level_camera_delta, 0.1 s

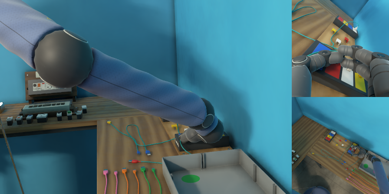R 144 458 1338, -8 29 95, 83 -52 22, 0, tips 0 -6 158, 15 4 161, -15 11 162. Base. Camera 537, -2 24 97, 100 6 0

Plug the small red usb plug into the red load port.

R500500500500500501500t500508495i500491494m500487493 B500500500
